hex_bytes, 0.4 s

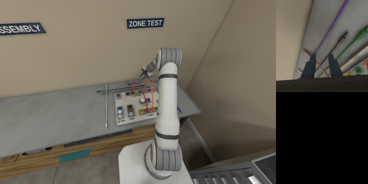R 41 566 754, -49 85 20, 59 49 -64, 27. Base. Head -13 46. Camera 675, 0 72 70, 100 0 0

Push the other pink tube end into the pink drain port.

6A364C9758AB909E9CC04800800800800800
